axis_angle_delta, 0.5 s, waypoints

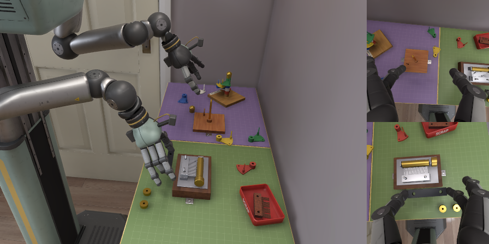R 375 -75 104, 51 0 -86, 2 -100 1, 77, tips 0 -50 145, 23 77 145, 0 45 146, -23 77 145. L 436 219 210, 57 0 -82, 1 -100 1, 93, tips 0 56 145, 23 -102 129, 0 -55 146, -23 -102 129. Base. Camera 465 -706 666, -7 83 -56, 99 10 3

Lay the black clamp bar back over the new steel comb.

right position: 2.9 3.3 -1.3; rotation: -0.38 0.31 -0.87 0.6; gripper: 6.2; thumb: 0.0 1.0 0.0; index: 0.0 0.0 0.0; middle: 0.0 -1.5 -0.1; ring: 0.0 0.0 0.0
left position: 0.0 0.0 0.0; rotation: 0.69 -0.70 -0.17 0.1; gripper: 9.3; thumb: 0.0 0.0 0.0; index: 0.0 0.0 0.1; middle: 0.0 0.0 0.0; ring: 0.0 0.0 0.1
base: 0.0 0.0 0.0
